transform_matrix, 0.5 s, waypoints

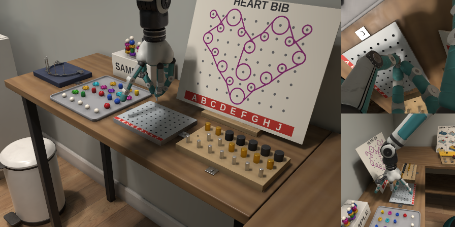R 689 111 871, 0 0 -100, 12 -99 0, 6, tips 0 -11 146, 102 -33 138, 6 8 147, -6 9 147, -101 -33 138. Base. Camera 53 -538 1280, 64 60 -47, 68 -73 -1
matrix: 0.993 0.117 -0.004 0.689 0.117 -0.993 -0.004 0.111 -0.004 0.004 -1.000 0.871; gripper: 0.006; thumb: 0.000 -0.011 0.146; index: 0.102 -0.033 0.138; middle: 0.006 0.008 0.147; ring: -0.006 0.009 0.147; little: -0.101 -0.033 0.138
base: 0.000 0.000 0.000

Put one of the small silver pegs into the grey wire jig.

matrix: 0.993 0.116 -0.001 0.696 0.116 -0.993 0.000 0.141 -0.001 0.000 -1.000 0.850; gripper: 0.000; thumb: 0.000 -0.008 0.145; middle: 0.005 0.005 0.145; ring: -0.005 0.006 0.145
